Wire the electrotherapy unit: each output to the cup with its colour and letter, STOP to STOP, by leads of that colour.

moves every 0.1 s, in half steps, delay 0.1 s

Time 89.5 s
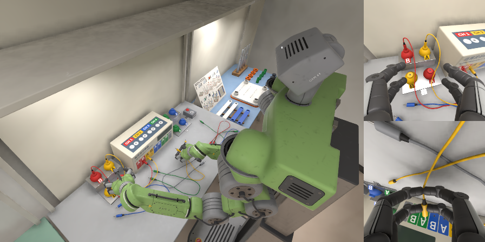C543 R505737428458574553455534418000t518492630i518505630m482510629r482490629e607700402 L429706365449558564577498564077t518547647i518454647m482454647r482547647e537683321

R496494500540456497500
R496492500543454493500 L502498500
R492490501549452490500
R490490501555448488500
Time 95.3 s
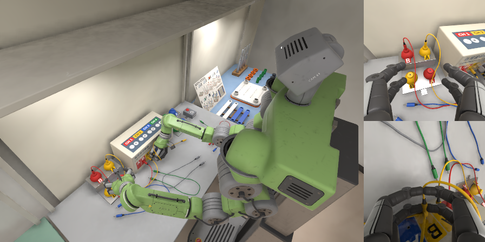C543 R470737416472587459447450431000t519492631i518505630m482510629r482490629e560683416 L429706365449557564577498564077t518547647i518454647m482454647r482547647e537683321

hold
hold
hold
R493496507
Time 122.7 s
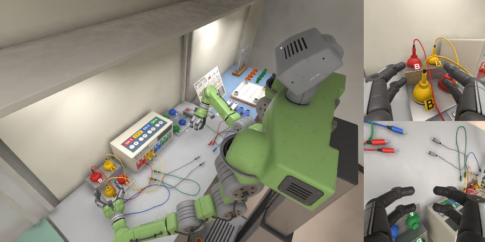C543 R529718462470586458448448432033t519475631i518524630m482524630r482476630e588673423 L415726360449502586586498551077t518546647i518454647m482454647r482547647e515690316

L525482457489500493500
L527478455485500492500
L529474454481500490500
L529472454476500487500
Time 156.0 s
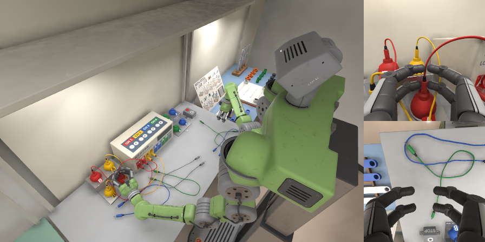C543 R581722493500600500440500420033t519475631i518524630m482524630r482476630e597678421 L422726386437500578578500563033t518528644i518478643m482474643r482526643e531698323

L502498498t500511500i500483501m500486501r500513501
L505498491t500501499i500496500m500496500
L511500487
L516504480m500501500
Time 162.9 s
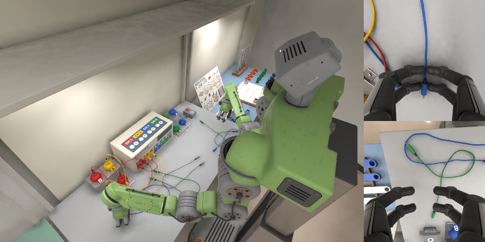C543 R581722494500600500440500420033t519475631i518524630m482524630r482476630e597679421 L436747338499600505518505402000t518509630i518495631m482488631r482514630e513687325

Lt500496500i500503500
Lt500497498i500507496m500506497r500494498
Lt500489492i500519486m500518489r500482490
Lt500483486i500528476m500527480r500473480
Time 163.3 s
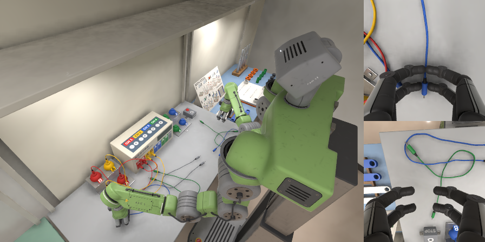C543 R581722494500600500440500420033t519475631i518524630m482524630r482476630e597679421 L436748338499600505518505402000t518509630i518495631m482490630r482512630e513687325

Lt500481485i500529473m500528478r500472478
Lt500481485r500473479
L502502498i500529474
L502486498
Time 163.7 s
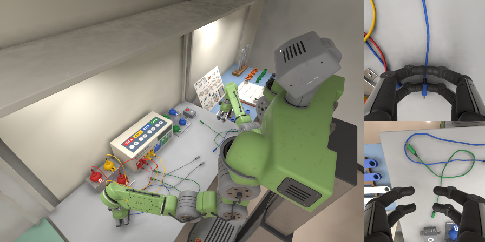C543 R581722494500600500440500420033t519475631i518524630m482524630r482476630e597679421 L436748338499600505518506402000t519508630i518495630m482491629r482511629e513687325

L504466500
L509436505500504502500t500481485i500530474
L518416512498510504500
L531400525497522506500
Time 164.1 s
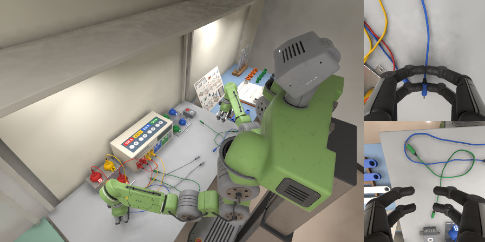C543 R580722493500600500440500420033t519475631i518524630m482524630r482476630e597679421 L438736339498600505514505401000t519508630i518495631m482491629r482511629e515684325

L547394537497534508500i500530473
L556394548497540510500
L563400555495544513500
L568410563498548514500
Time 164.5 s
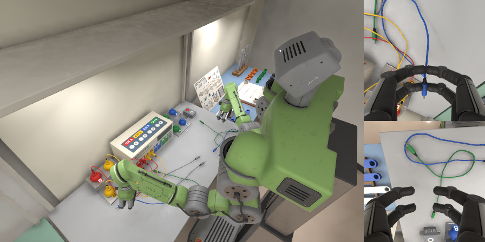C543 R581722494500600500440500420033t519475631i518524630m482524630r482476630e597679421 L447716347491600504491503400000t519508630i518496631m482491629r482511629e522680326

L572420568504552514500
Re500498500 L575434576508558513500e544496497
L580446583510562515500
L581456587512562517500
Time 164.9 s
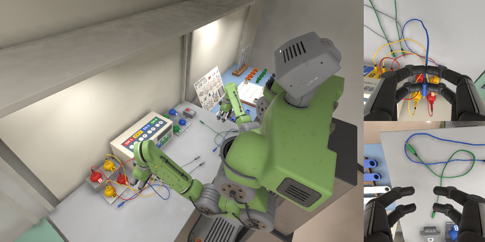C543 R581722494500600500440500420033t519475631i518524630m482524630r482476630e597679421 L464699365481597513447501415000t519508630i518496631m482491629r482511629e535677326

L581460589514562516500
L585472591514558513500
L587482591513552511500
L589494590511544507500
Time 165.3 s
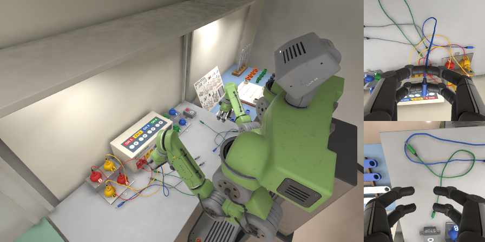C543 R581722494500600500440500420033t519475631i518524630m482524630r482476630e597679421 L482693385479593530418500443000t519508630i518496631m482491629r482511629e540680324

L591504590510538503500
L593510590510536501500
L593514588508534501500
L591516588508534501500
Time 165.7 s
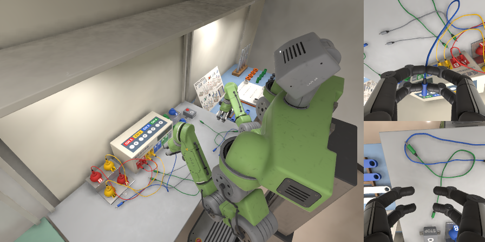C543 R581722494500600500440500420033t519475631i518524630m482524630r482476630e597679421 L499694402485591539407500464000t519508630i518496631m482491629r482511629e541683325

L591516588508534501500
L582514579508528501500
L572510568508524501500
L556508550506518499500
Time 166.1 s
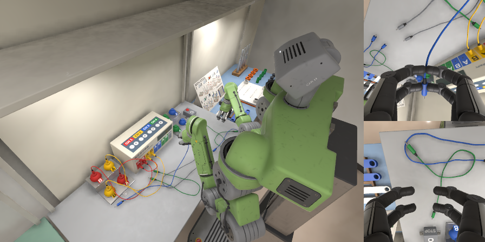C543 R581722494500600500440500420033t519475631i518524630m482524630r482476630e597679421 L518698422494589546401500487000t519508630i518496631m482491629r482511629e541686333

L540504534504512500500
L520502518
hold
hold
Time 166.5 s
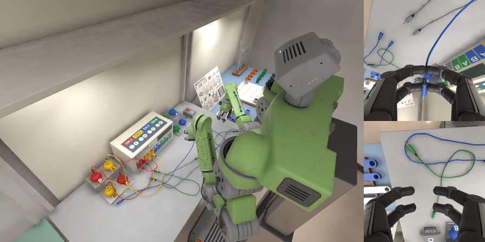C543 R581722494500600500440500420033t519475631i518524630m482524630r482476630e597679421 L524699428496588547400500492000t519508630i518496631m482491629r482511629e541686335

hold
hold
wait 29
R484496488
R467494476
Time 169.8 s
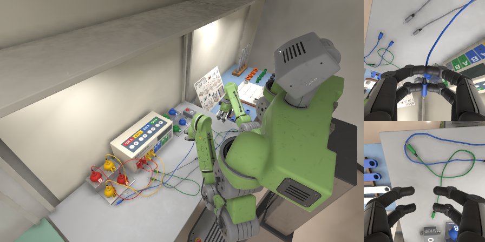C543 R581722494500600500440500420033t519475631i518524630m482524630r482476630e597679421 L524699428496588548400500492000t519508630i518496631m482491629r482511629e541686335

R443492460500498500500 L500500496
R424490448
R407490440
R398490439500502500500
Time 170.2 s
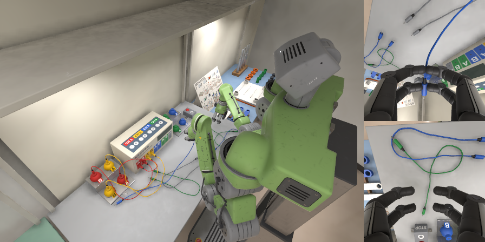C543 R567720485500600500441500420033t519475631i518524630m482524630r482476630e595677415 L523699427496588547400500492000t519508630i518496631m482491629r482511629e541686335

R395490442500504500500 L502498498
R397492444
R409496442
R427500440498498502500
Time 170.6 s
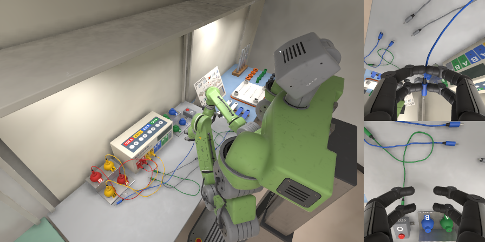C543 R547719474501600501439501421033t519475631i518524630m482524630r482476630e592674414 L523699427496588547400500492000t519508630i518496631m482491629r482511629e541686335

R455508457 Lt500480484
R479514476
R493512489
R495506495
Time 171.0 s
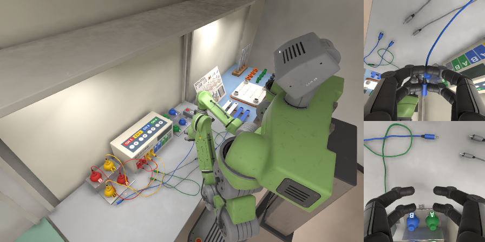C543 R536721465501600500440501420033t519475631i518524630m482524630r482476630e590674413 L523699427496588548400500492000t519508630i518496631m482491629r482511629e541686335

R498504496
hold
R502498498
Lr500472479
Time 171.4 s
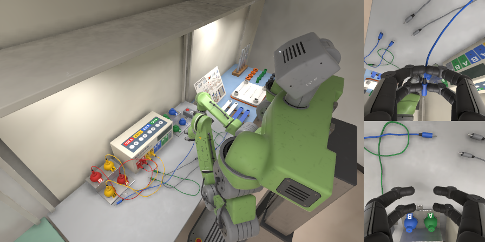C543 R535722465500600500440500420033t519475631i518524630m482524630r482476630e590674412 L523699427496588548400500492000t519508630i518496631m482490629r482511629e541686335

hold
hold
R502500500
hold
hold
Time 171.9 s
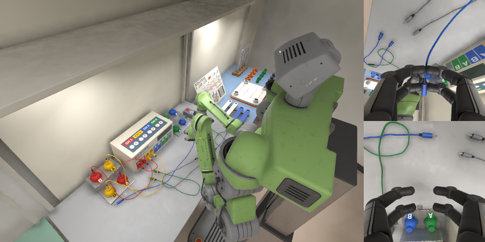C543 R536722465500600500440500420033t519475631i518524630m482524630r482476630e590674412 L524699427496588548400500492000t519508630i518496631m482490629r482511629e541686335

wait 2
B500499500
B500498500
B499496500
B499494500
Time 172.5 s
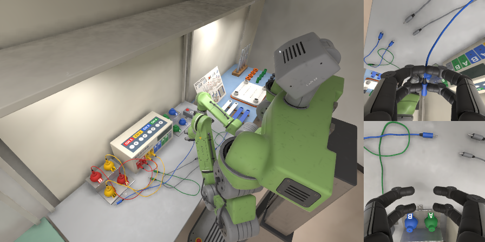C543 R536722465500600500440500420033t519475631i518524630m482524630r482476630e590675413 L524699428496588548400500492000t519508630i518496631m482490629r482511629e541686335

B499493500
B499492500
B499491500
B499490500
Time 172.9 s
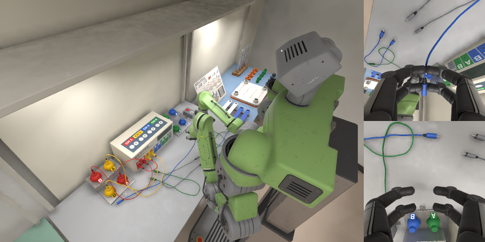C543 R538722467500600500440500420033t519475631i518524630m482524630r482476630e593675416 L526699430496588548400500492000t519508630i518496631m482490629r482511629e544686338

B499490500
B499490500
B499490500
B498490500
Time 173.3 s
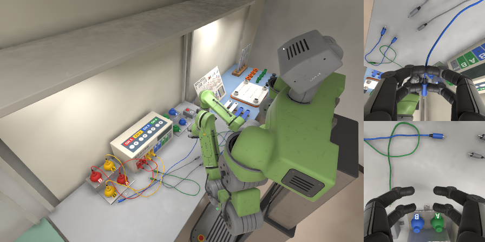C543 R541722470500600500440500420033t519475631i518524630m482524630r482476630e595675418 L529699433496588548400500492000t519508630i518496631m482490629r482511629e546686341

B498491500
B499492500
B499493500
B499494500
